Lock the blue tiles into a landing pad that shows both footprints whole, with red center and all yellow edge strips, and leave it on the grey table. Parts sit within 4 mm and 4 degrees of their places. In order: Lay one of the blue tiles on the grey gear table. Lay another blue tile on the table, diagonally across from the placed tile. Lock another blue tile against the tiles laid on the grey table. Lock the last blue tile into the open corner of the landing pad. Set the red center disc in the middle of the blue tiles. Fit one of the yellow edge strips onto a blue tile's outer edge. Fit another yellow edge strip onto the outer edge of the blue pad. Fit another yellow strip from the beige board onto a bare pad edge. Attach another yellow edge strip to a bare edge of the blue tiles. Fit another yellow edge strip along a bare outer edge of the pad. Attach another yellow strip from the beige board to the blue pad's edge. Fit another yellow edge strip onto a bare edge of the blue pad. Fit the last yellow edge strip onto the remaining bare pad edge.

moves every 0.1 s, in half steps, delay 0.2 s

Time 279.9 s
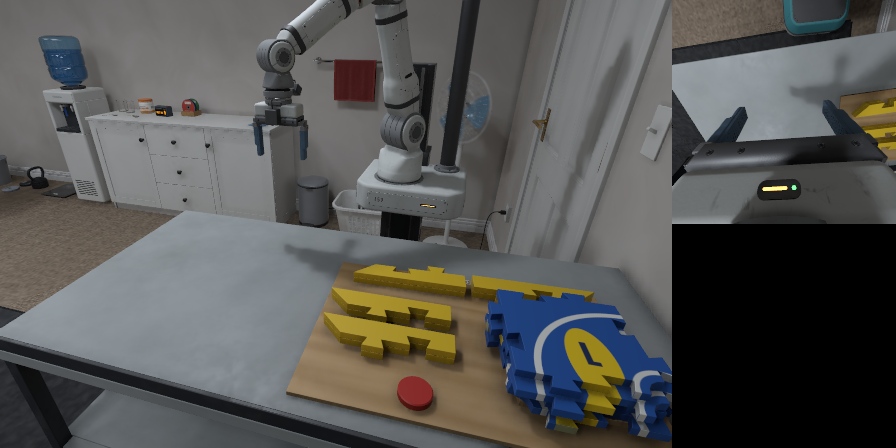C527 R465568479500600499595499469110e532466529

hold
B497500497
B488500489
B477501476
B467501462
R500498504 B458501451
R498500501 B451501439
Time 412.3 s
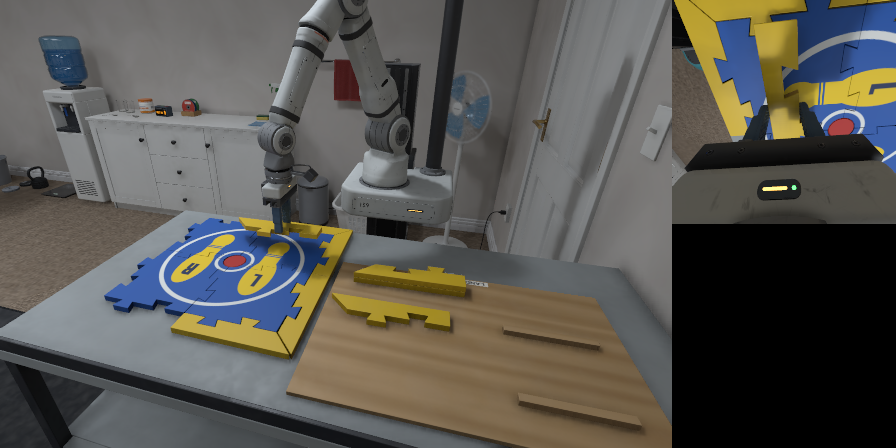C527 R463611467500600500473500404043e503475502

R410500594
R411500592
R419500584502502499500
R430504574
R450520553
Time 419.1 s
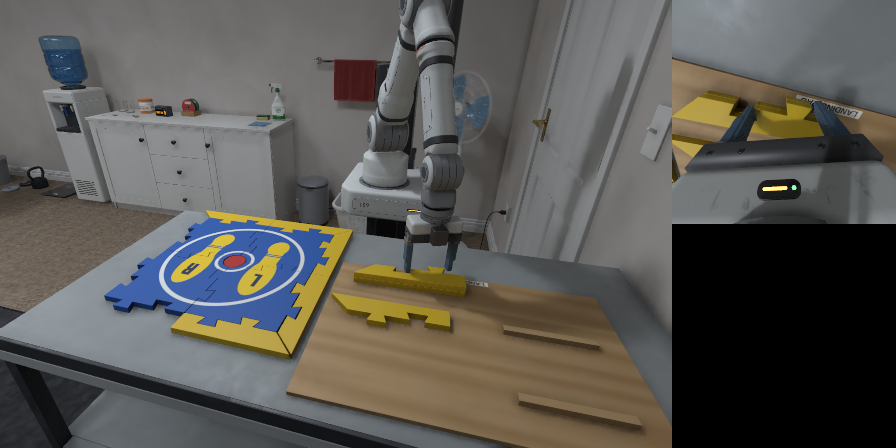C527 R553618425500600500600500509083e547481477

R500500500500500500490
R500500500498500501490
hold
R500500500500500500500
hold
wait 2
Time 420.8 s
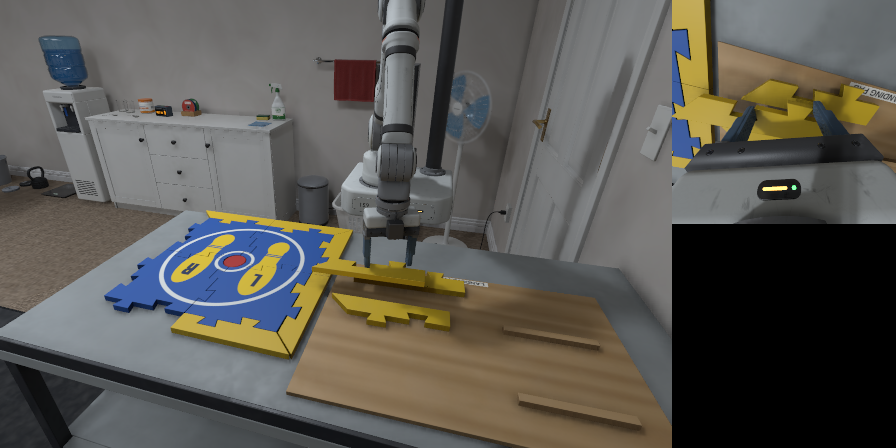C527 R526612421501600500600499508082e535479479

R366500480
R366498480501502502500
R366500480
R366500480
R366500480498502501500
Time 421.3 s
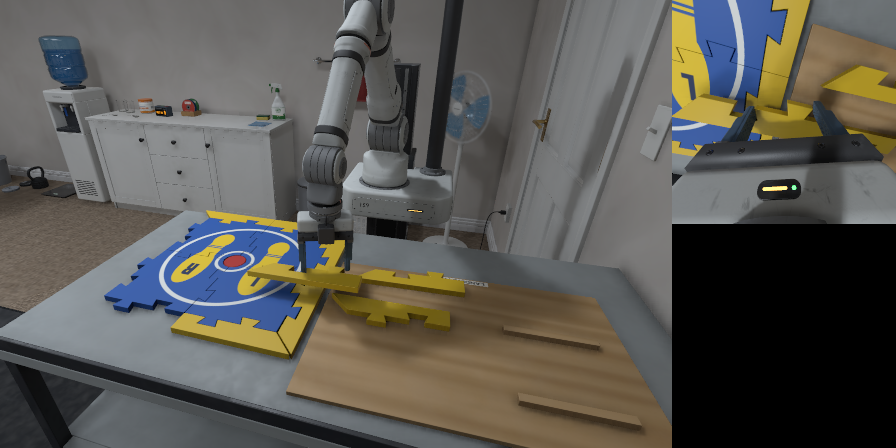C527 R491612416501600500600499507082e518485476

R366498480
R366498480
R366498480501502502500
R366498480
R366498480
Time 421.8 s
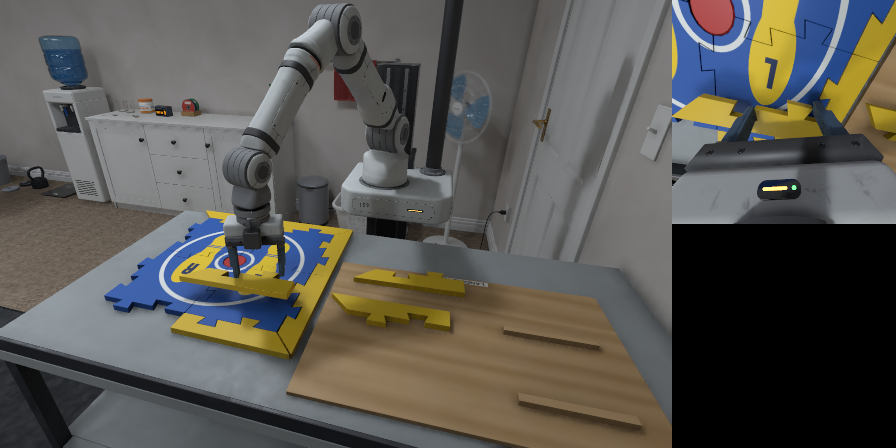C527 R457612411501600500600499506082e500495473

R368500480499502503500
R368500480
R373500480
R382502483
R409512486
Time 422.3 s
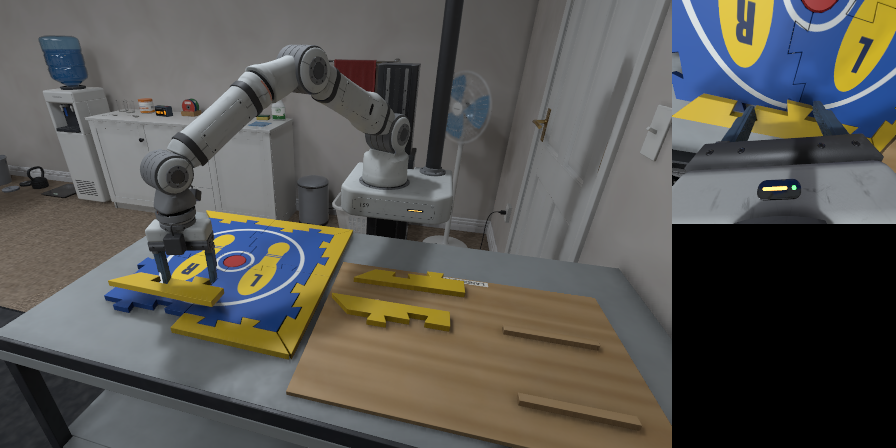C527 R422612405501600500600499505082e482514469

R436524490501502502500
R467530493
R486530497
R497516499498500501500
R500506500
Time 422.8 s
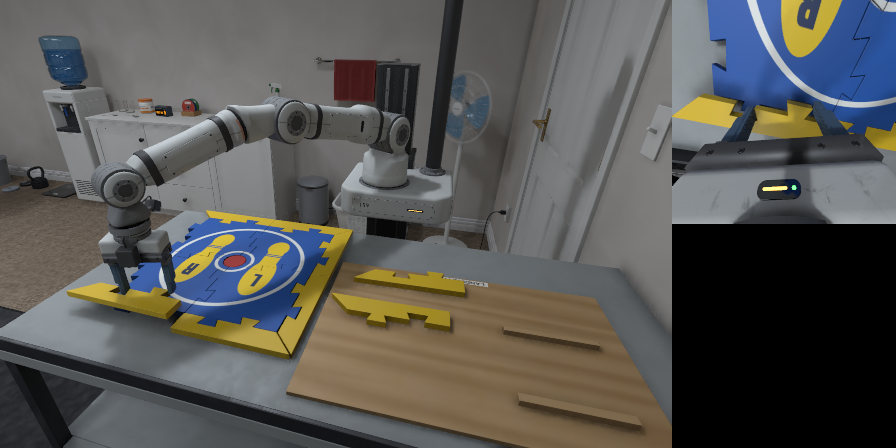C527 R404618402500600501600500504082e470541466

hold
R500498500
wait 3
R504498494500498500500
R507498491500496500500
R507500491
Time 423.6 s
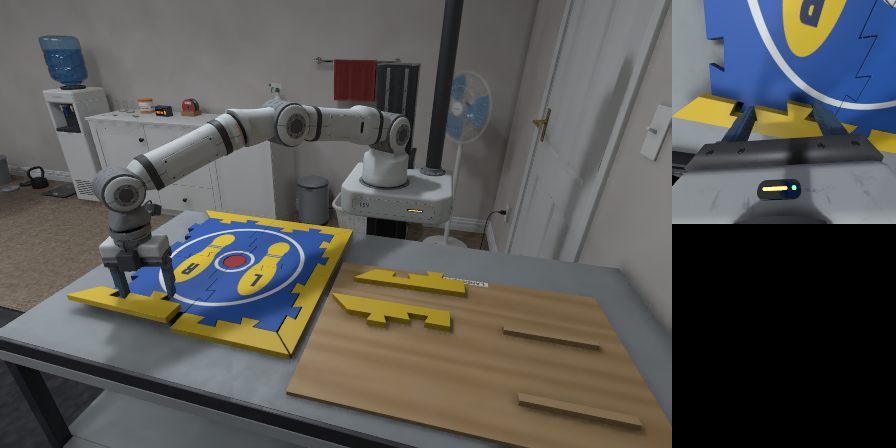C527 R404619402500600500600500504082e470543466

hold
R500498500
hold
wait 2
R501502502498498501500
R499508503
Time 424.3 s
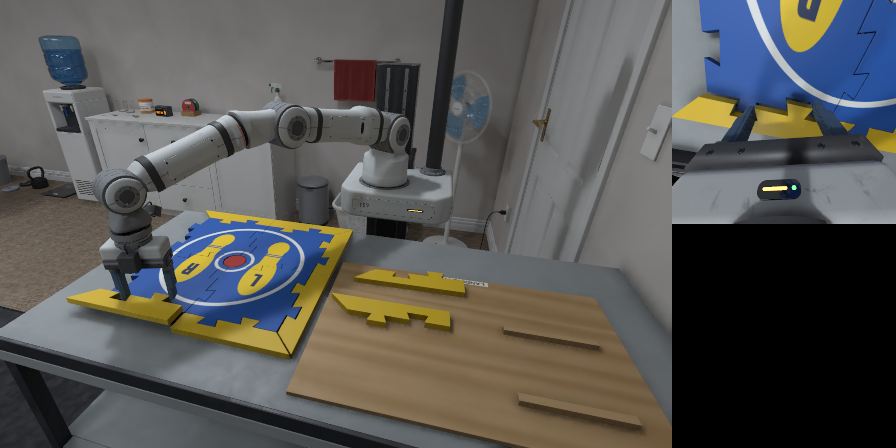C527 R405619401500600500600500506082e470544466

R499510503
R500512500
R500510500
R500510500
hold
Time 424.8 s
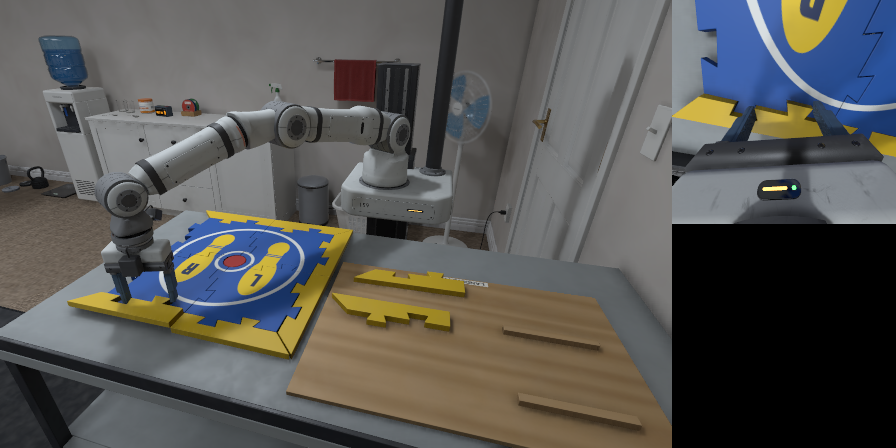C527 R405622401500600499600500507082e470543466

hold
hold
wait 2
R501500502500500500510
R501500502500500500509
hold
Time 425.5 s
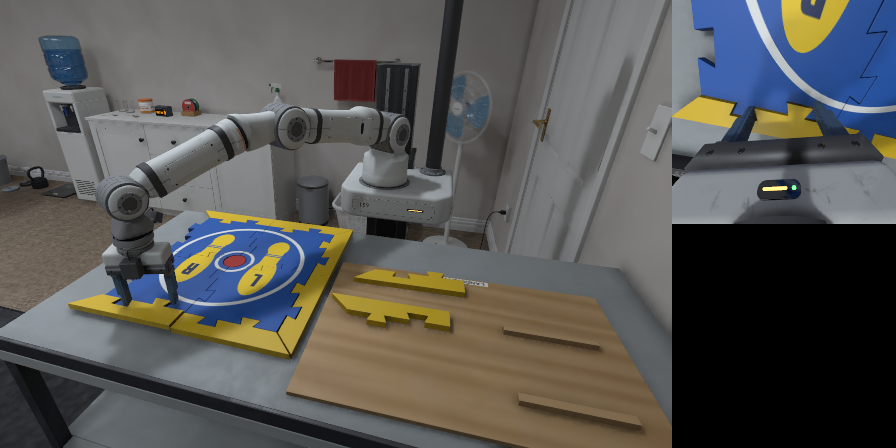C527 R405623401500600499600500507082e470544466

hold
R500492500
R500480500
R504464500
R514450503
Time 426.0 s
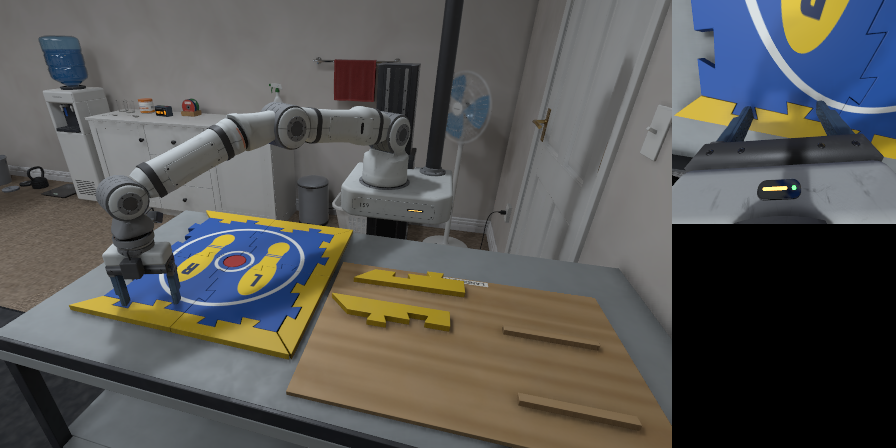C527 R405623401500600500600500507091e470544466

R536450505
R566462509
R597478514502498499500
R619490519
R630498521500498500500
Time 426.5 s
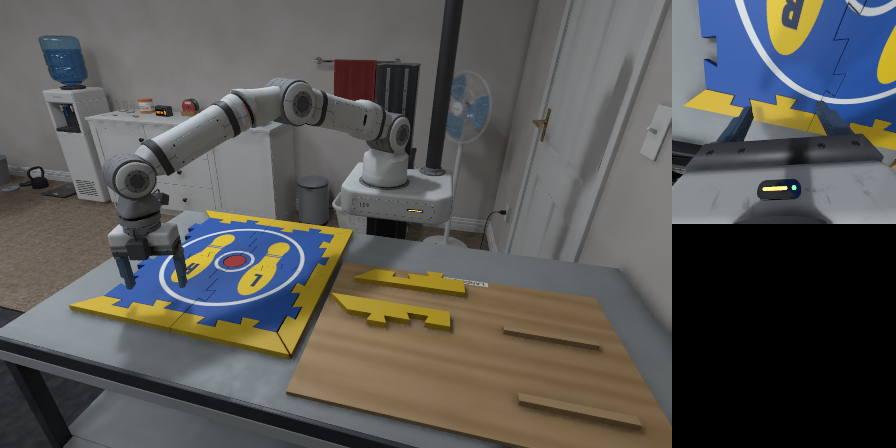C527 R412612402500600499600500507091e475528467

R633500522
R634500521
R633502522
R633502522
R632500520
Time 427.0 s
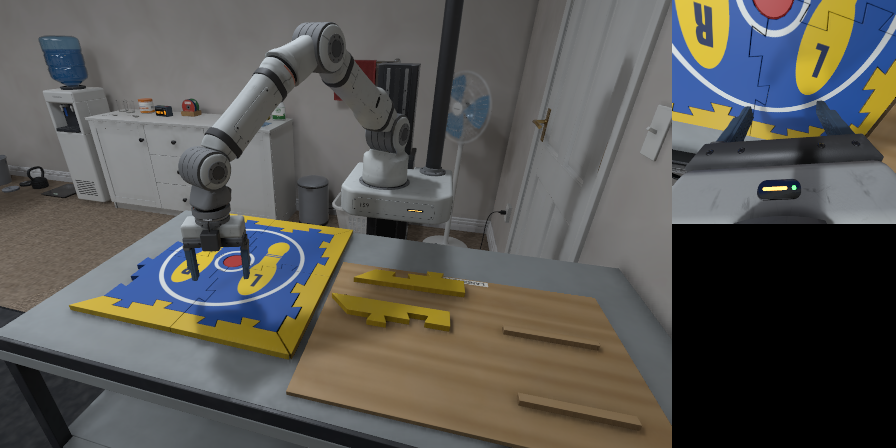C527 R445611407499600499600501508091e492502471

R634500520
R632500520
R632500520499498498500
R632500520
R632500520
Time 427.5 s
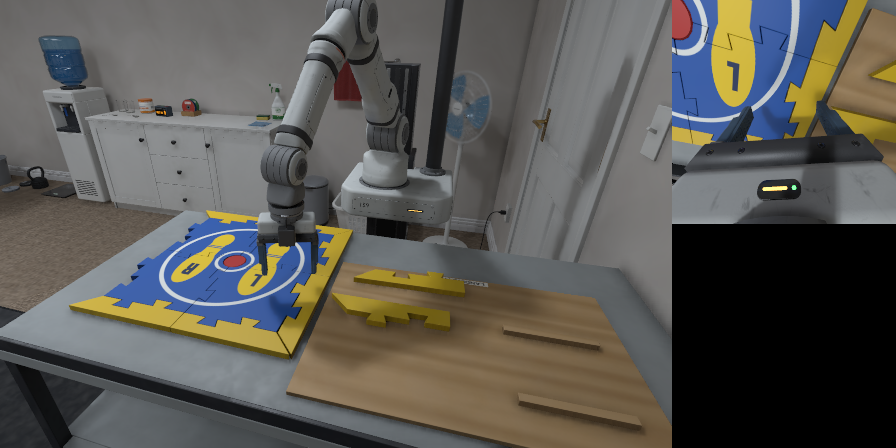C527 R479611413499600500600501508091e510488475

R631500518
R631500518
R632500520502498499500
R632498520
R629500519
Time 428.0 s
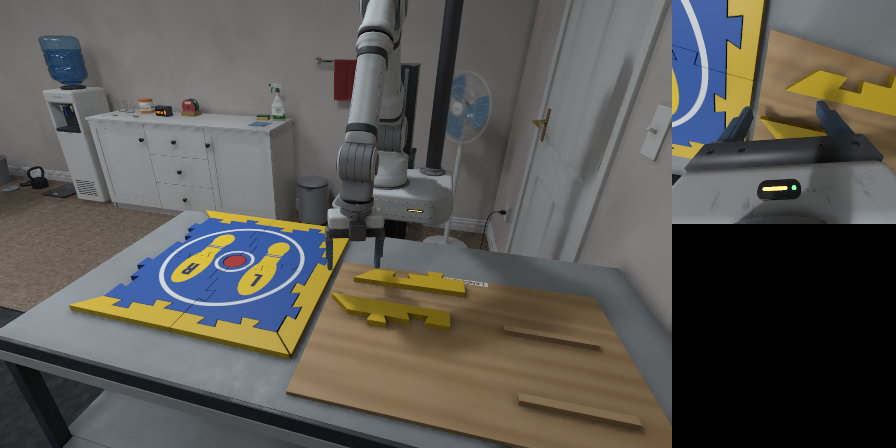C527 R514611419500600499600500508091e527481478

R622502518499500498500
R609506516
R583510511
R550516507
R522514502
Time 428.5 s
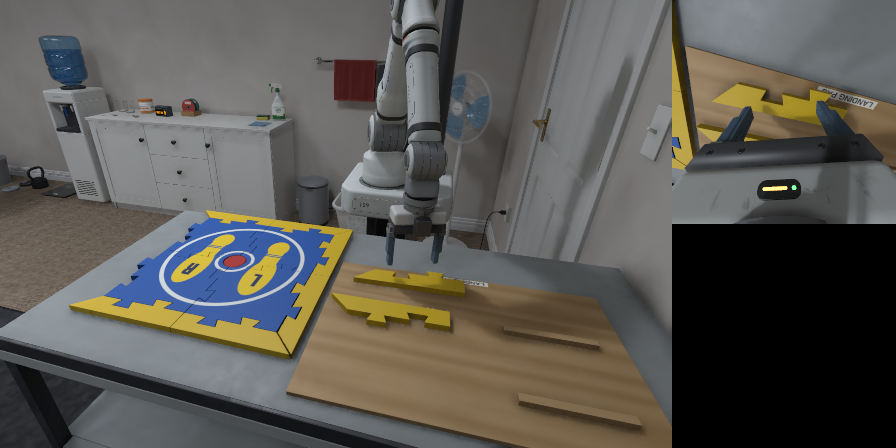C527 R546612424499600500600501509091e543478481

R508508499
R502500499
hold
hold
hold
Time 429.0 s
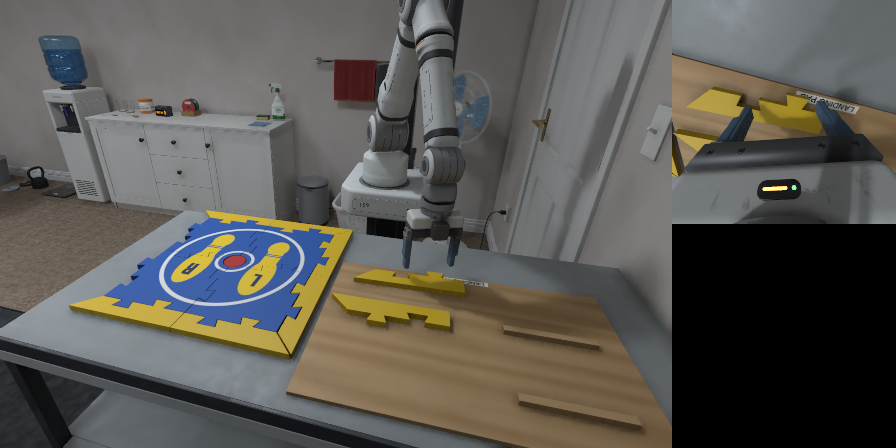C527 R553614425500600500600500509091e547479479

hold
R500506500
R501514502
R501526502
R501532502
R501528502
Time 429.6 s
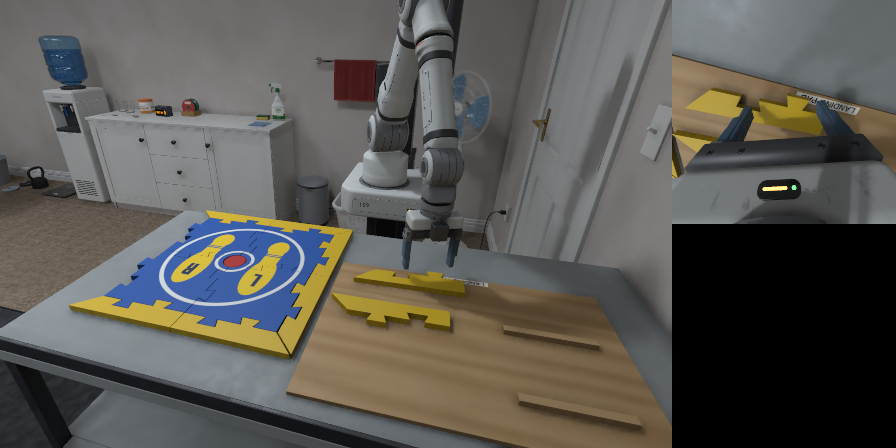C527 R553615425500600500600500509091e547480478

R500520500500502500460
R500512500500502500460
R500506500500500500460
R500502500500498500460
R500500500500500500490
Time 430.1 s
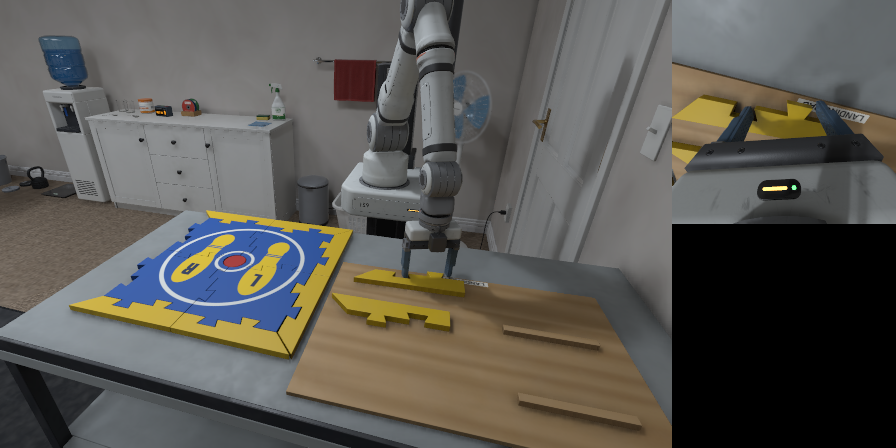C527 R553622425500600500600500508086e547483474

R500500500500500500490
R500500500500500500490
hold
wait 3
R500488500
R496474501
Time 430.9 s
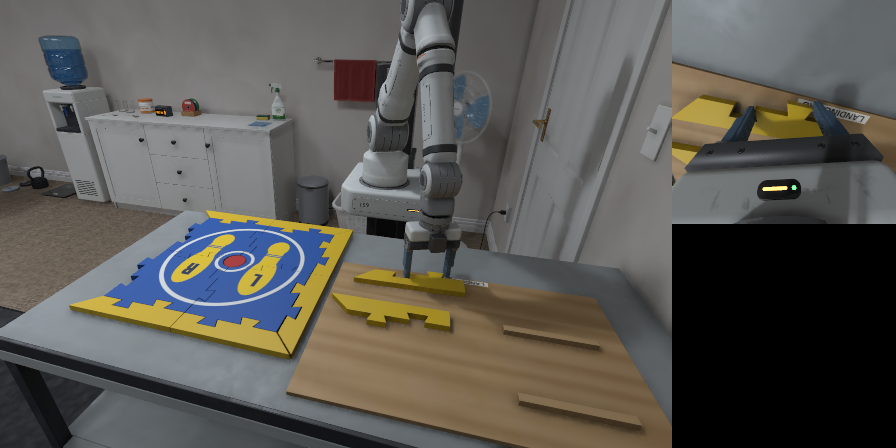C527 R553622425500600500600500509083e547483474

R481462507498506501500
R460462513498512501500
R431474522500520500500
R405490532500528500500
R386498539500534500500
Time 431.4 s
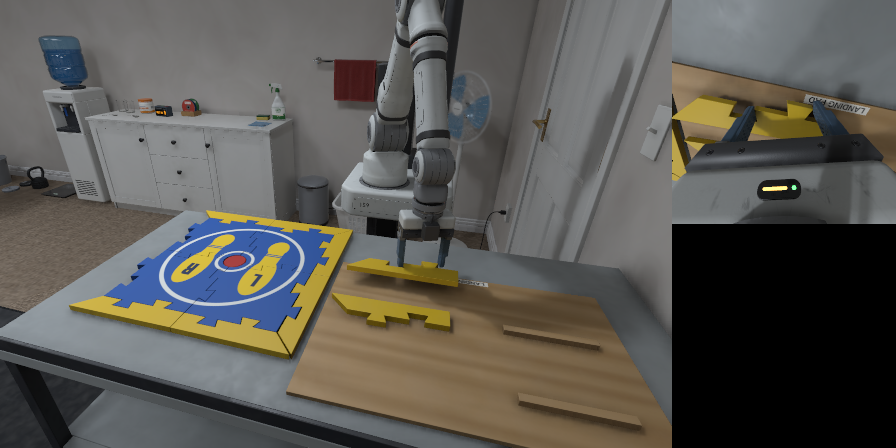C527 R547615427500600499600500503083e545479479

R377500543501536502500
R373500544501538502500
R373500542501538502500
R373498542501538502500
R373498542501538502500
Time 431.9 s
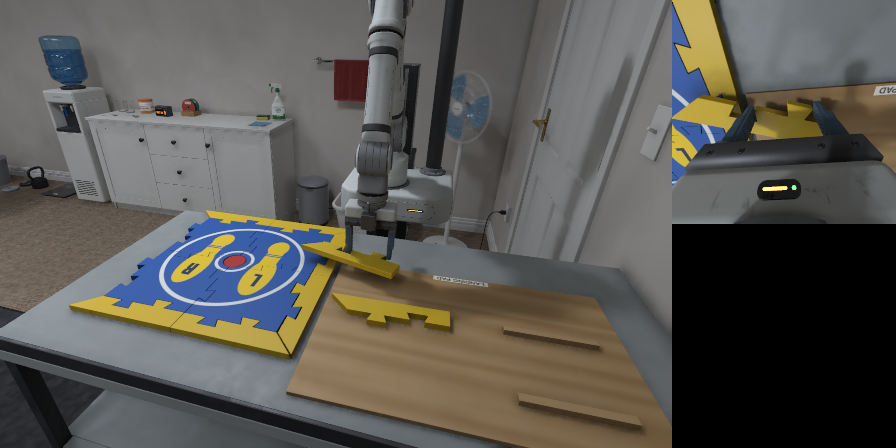C527 R517614437501600500596499472083e530476485

R373498542501538502500
R373500542501538502500
R373500542501538502500
R372500540501538502500
R372498540501538502500
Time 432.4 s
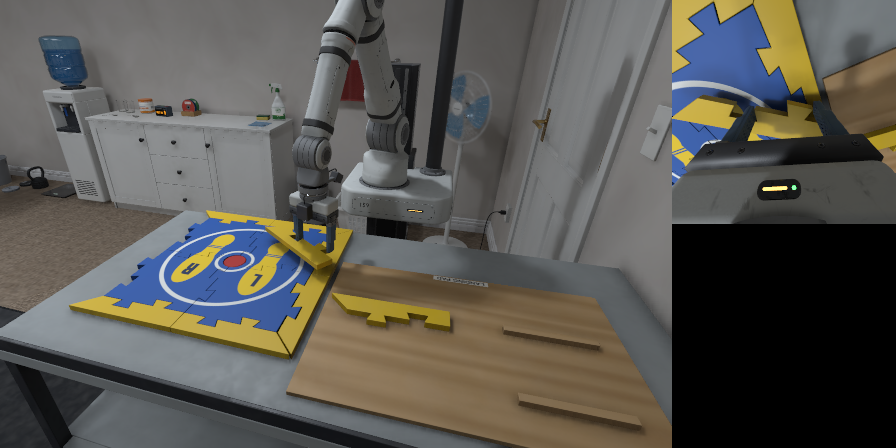C527 R484614448500600500581500441083e513477490

R373498542501538502500
R373500542501538502500
R372500540501538502500
R372500540501538502500
R370498541501538502500
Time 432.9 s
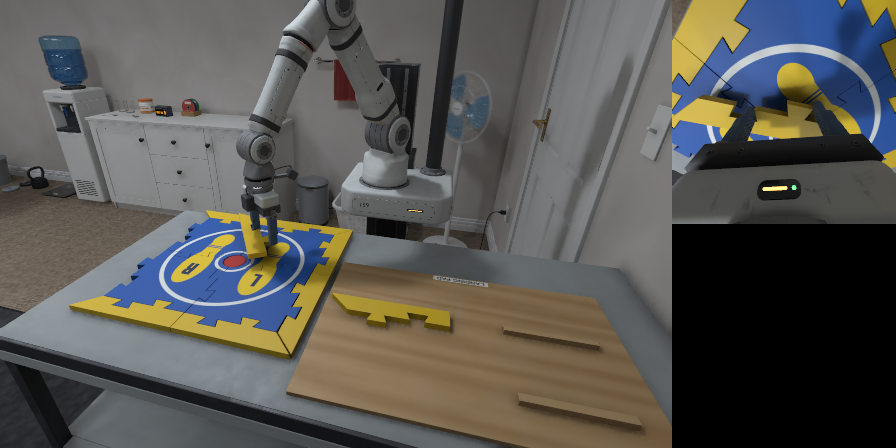C527 R451614458501600500557500418083e496481496

R371498543501538502500
R372498540501538502500
R374500540501538502500
R380500539501536502500
R401508533501530502500
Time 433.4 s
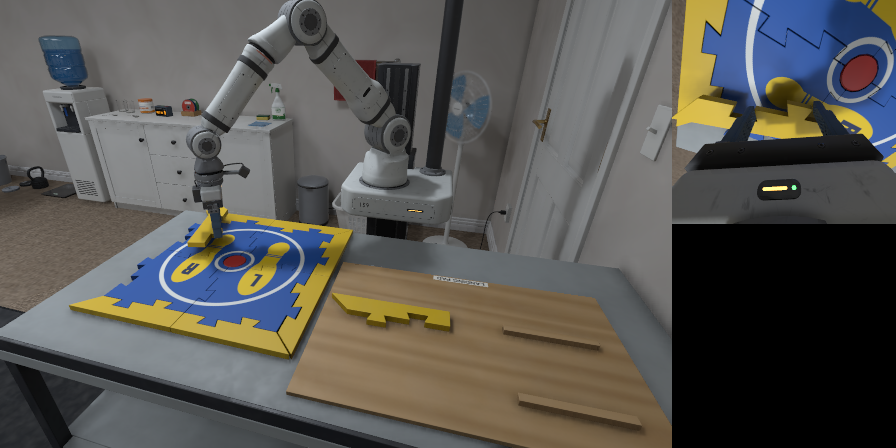C527 R418614469500600500526500403083e479490501

R428516523499522503500
R457522512501512502500
R481524505
R494516502500502500500
R500506500
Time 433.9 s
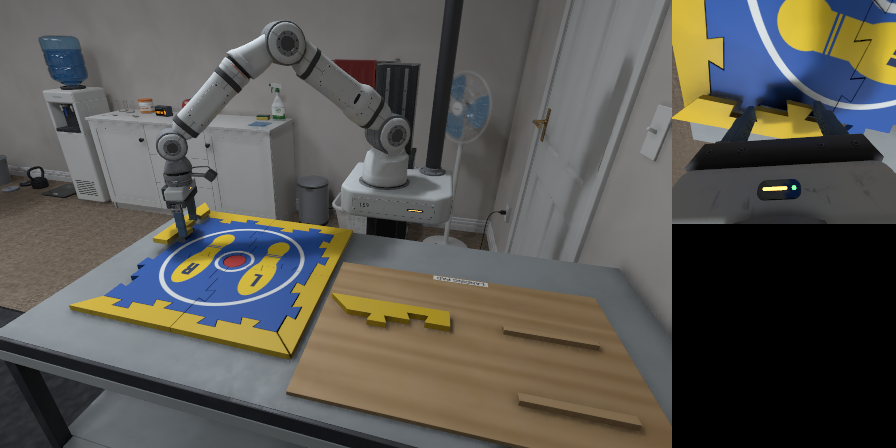C527 R398618475500600500506500400083e467502504

hold
hold
hold
hold
R497502499
R495506498
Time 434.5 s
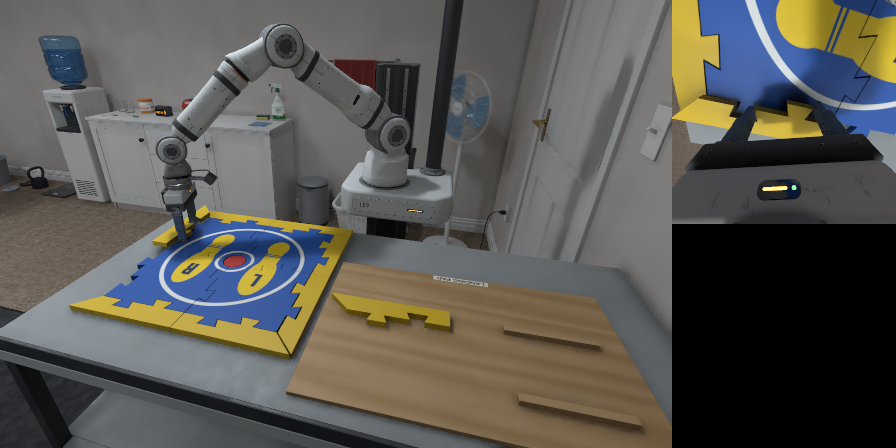C527 R398620475500600500505500400083e466503504

R496508500
R498510501
R500510500
R500510500
hold
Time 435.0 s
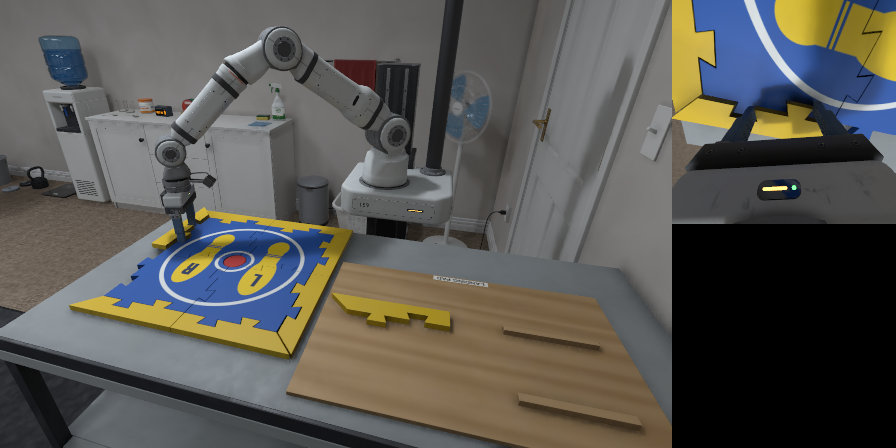C527 R397622475500600500505500400083e465505503

hold
hold
R502500499500500500510
R502500499500500500509
hold
hold
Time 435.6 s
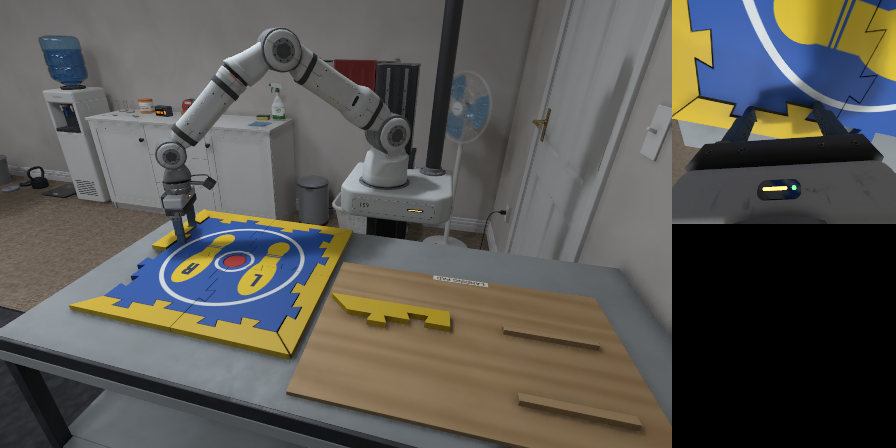C527 R397623475500600500505500400084e464505503

R500494500
R500482500
R504466499
R509452496
R526450484500502500466
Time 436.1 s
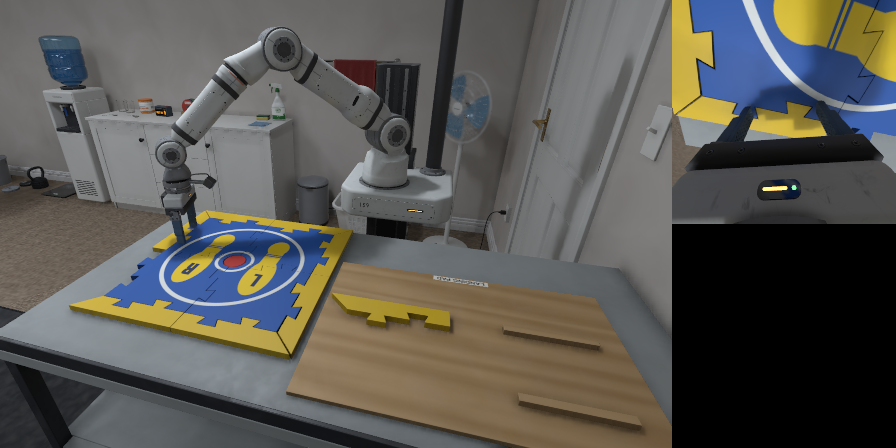C527 R397621475500600500505500400092e465505503

R552462467500504500500
R578478451500506500500
R598490441500506500500
R606498436500506500500
R609500433500506500500
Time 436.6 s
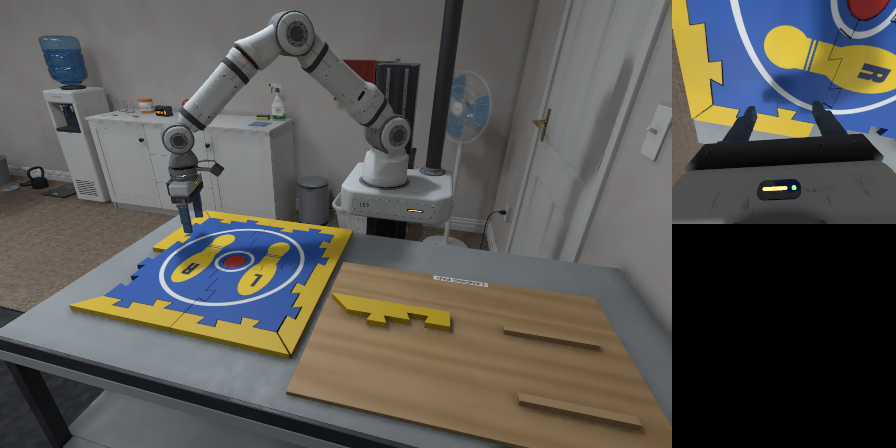C527 R407612468500600500502500400076e473495502

R609500433500508500500
R609500433500508500500
R609500433500506500500
R611500432499506498500
R611500432499508498500
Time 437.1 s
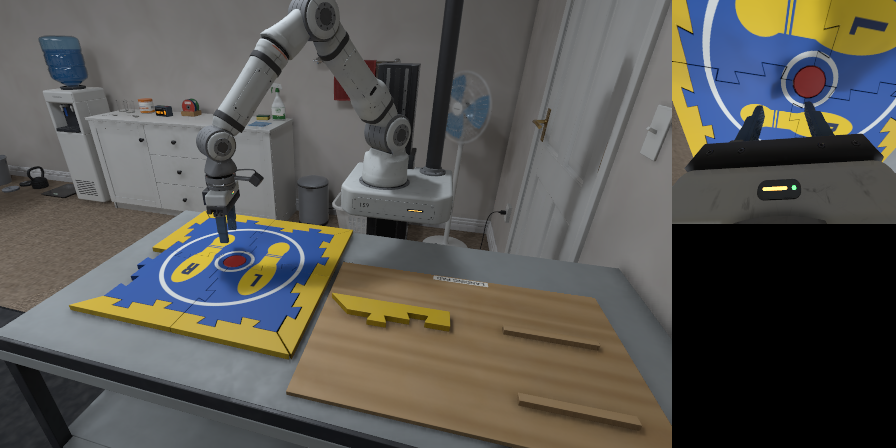C527 R435611451499600500496500400058e488487493

R609500433499508498500
R609500433498506501500
R609500433498506501500
R609498433499506498500
R609500433499508498500
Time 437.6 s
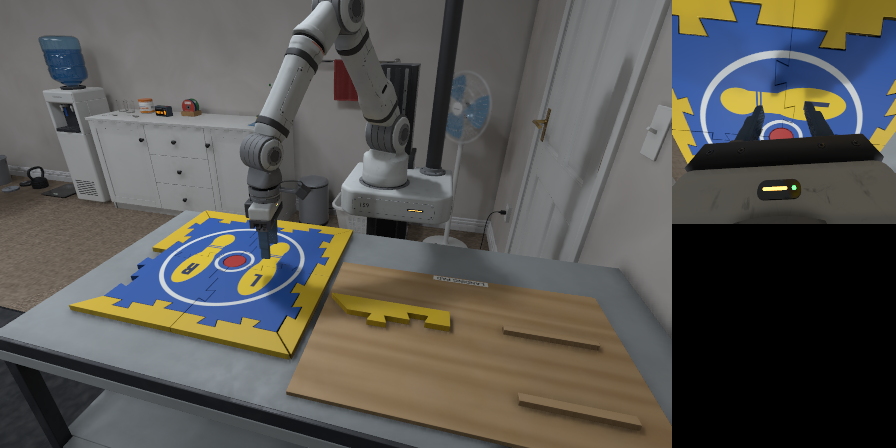C527 R464611434499600500490500401058e503484485

R609500433499508498500
R609500433499506498500
R608500431500506500500
R608500431500506500500
R609500433497508499500
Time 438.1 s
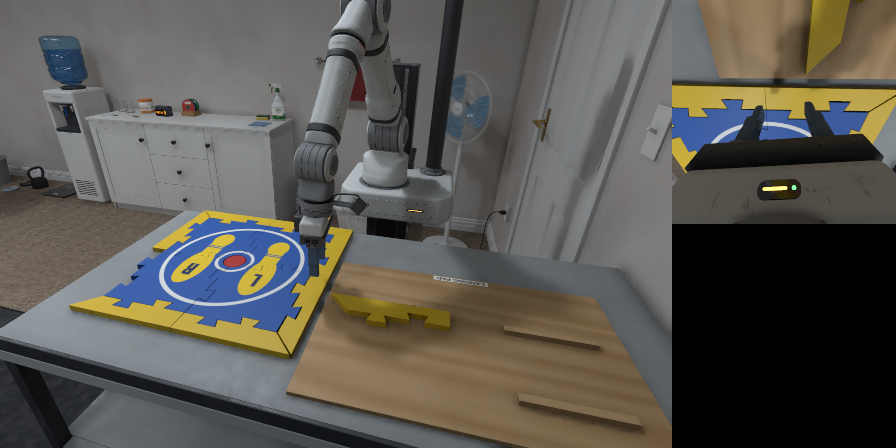C527 R493611417500600500483500401058e517484476

R607498433497508499500
R601502438499506498500
R588506445500504500500
R566512460500504500500
R539514474
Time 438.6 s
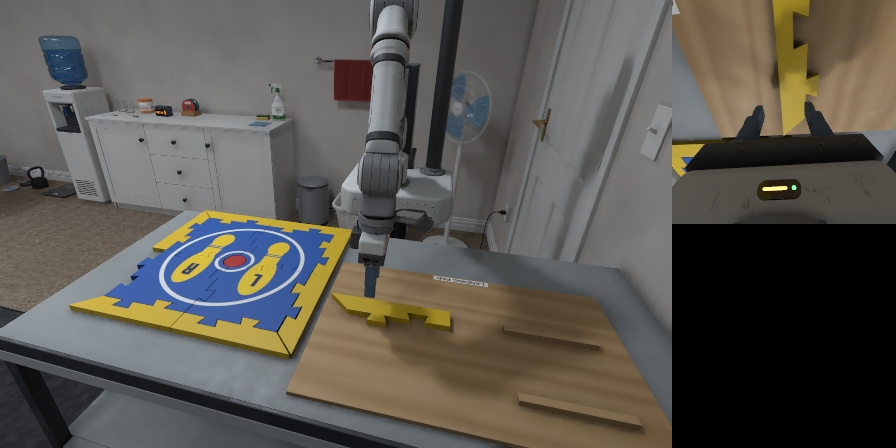C527 R521611400500600500477500403058e531489468

R519512488
R505506496
hold
hold
hold
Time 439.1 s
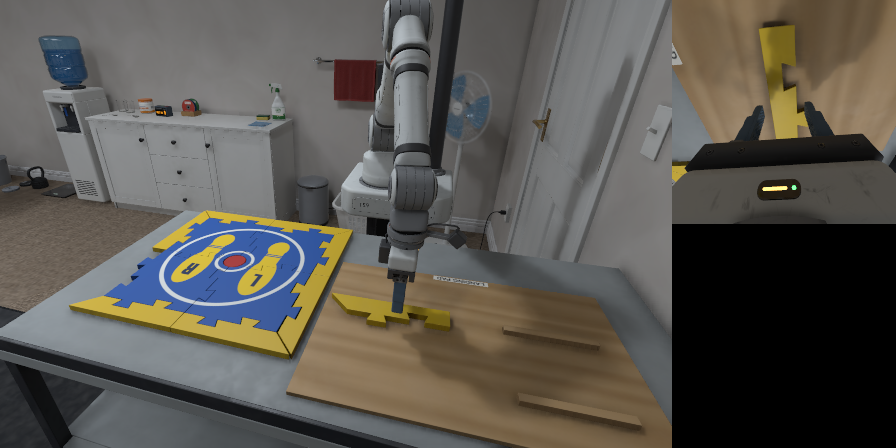C527 R532614393500600500475500403058e536493463

hold
R501506502
R501514502500502500500
R501524502
R501530502
R501528502
R501520502500500500460
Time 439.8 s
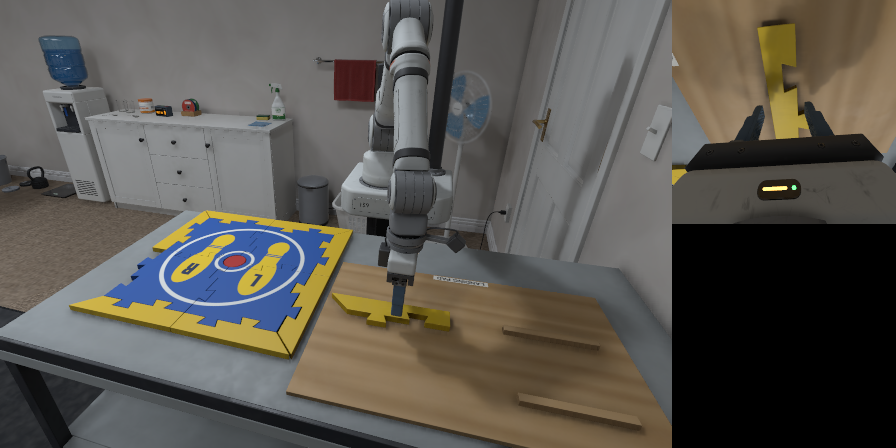C527 R532617394500600500475500403058e536494462

R500510500499500498460
R498504501499500498460
R498502501500500500460
R500502500500500500490
R500502500500500500490
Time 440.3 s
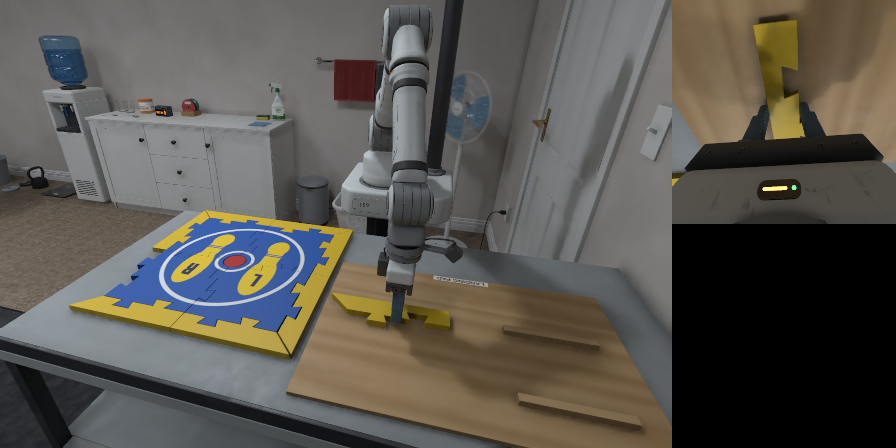C527 R532622394500600500475500403044e535496460

R500502500500500500490
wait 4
R500490500
R496476501
R482462505500496500500
R464460512500490500500
R434472519500480500500
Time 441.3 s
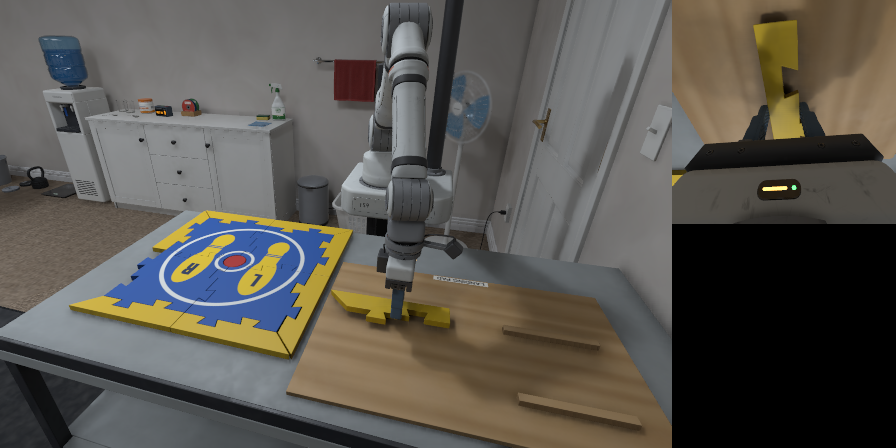C527 R531619394500600500475500403043e535495461

R409488524501472502500
R387498530501468502500
R377498532500466500500
R374498535500464500500
R374498535500464500500
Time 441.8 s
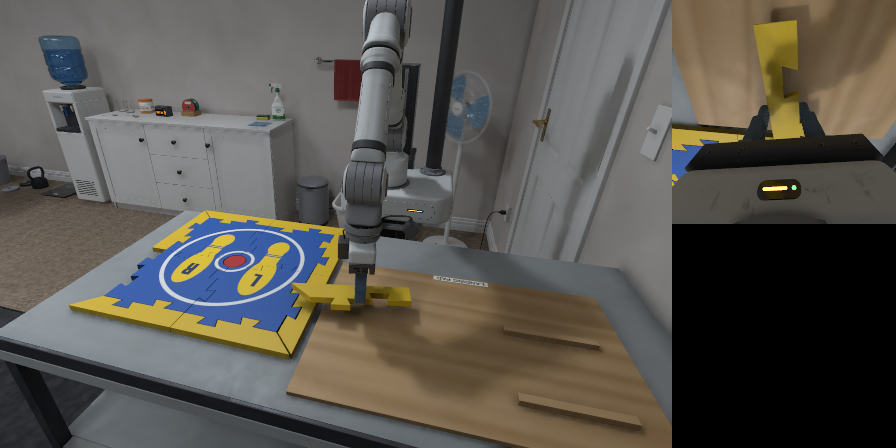C527 R509614399500600500497500400043e526491466

R374500535501464502500
R374498533501464502500
R374498533501462502500
R374500533500462500500
R374500535500464500500
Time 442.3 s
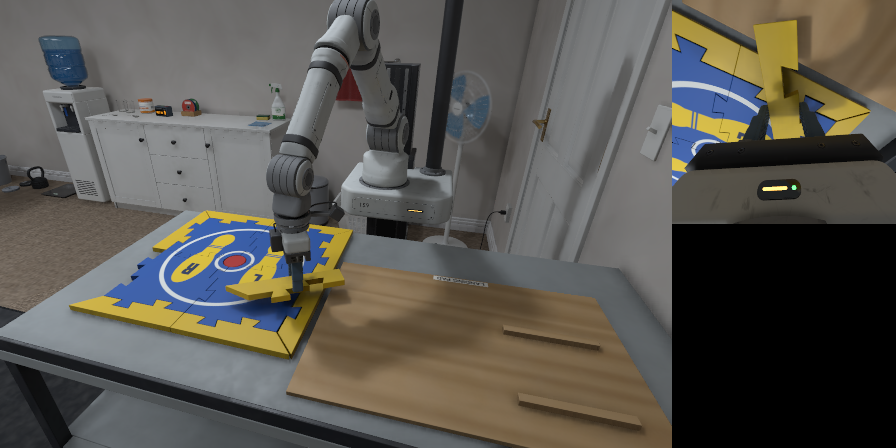C527 R476614408500600500529500404043e509493470

R374498533501464502500
R376498534501464502500
R374498533501464502500
R374500533500464500500
R374498533500462500500
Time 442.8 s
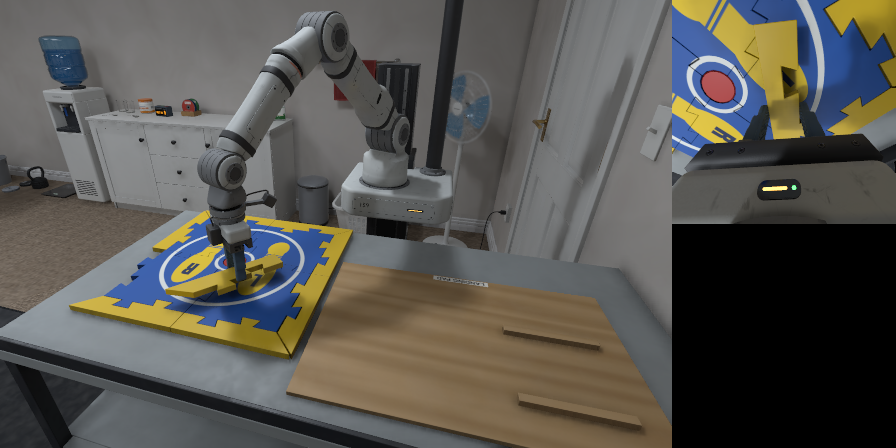C527 R443614417500600500559500419043e492498474

R374498535500462500500
R374498535501464502500
R374500533501464502500
R375500533501464502500
R377500532500464500500
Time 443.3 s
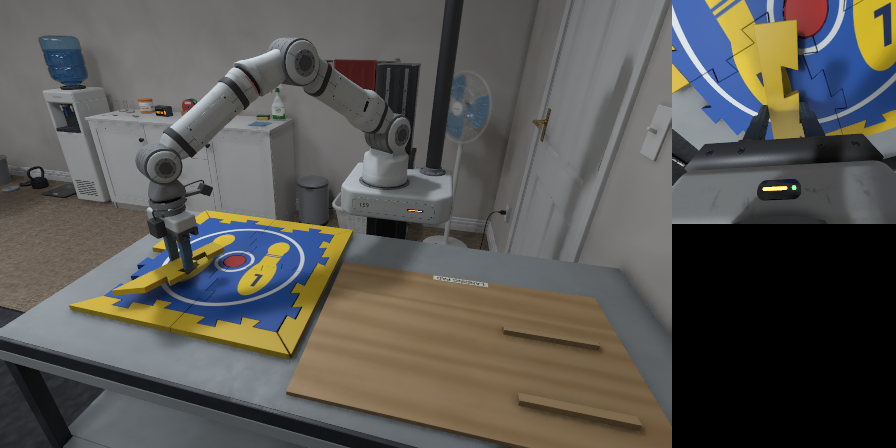C527 R410614425500600500582500443043e475511479

R384500532500466500500
R402506524501472502500
R425514518499480503500
R457522510499490503500
R480524503498496501500
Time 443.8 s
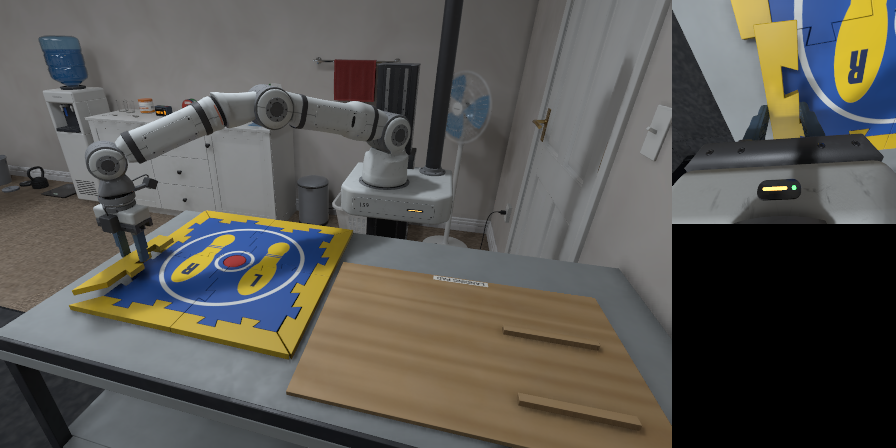C527 R381615433501600500595500469043e459536482

R496514500500498500500
hold
R500498500
hold
hold
R500502496
